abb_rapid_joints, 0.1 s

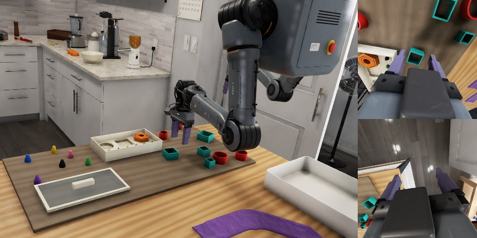R joints 22 3 20 89 -22 -99 1, 567 -378 184, 20 -5 -98, 0 -100 5, 94. L joints -21 3 -10 122 -3 -101 -77, 305 192 96, 0 0 -100, -100 2 0, 63. Torso joints 621. Base. Camera -602 975 608, 72 -61 -34, -61 -78 11
T_ROB_R: MoveAbsJ [22.1,2.8,19.9,88.7,-21.9,-99.3,1.2], vmax, fine, tool0;
T_ROB_R: g_MoveTo 94.0;
T_ROB_L: MoveAbsJ [-20.5,3.5,-10.0,121.9,-3.0,-100.8,-77.4], vmax, fine, tool0;
T_ROB_L: g_MoveTo 63.2;
Set_torso [620.9];
Set_base [0.0,0.0,0.0];

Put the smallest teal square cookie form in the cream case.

T_ROB_R: MoveAbsJ [22.1,2.8,19.8,88.7,-21.9,-99.2,1.2], vmax, fine, tool0;
T_ROB_L: MoveAbsJ [-27.0,7.7,-15.6,126.6,-3.3,-98.6,-70.5], vmax, fine, tool0;
Set_base [-0.1,0.0,0.0];
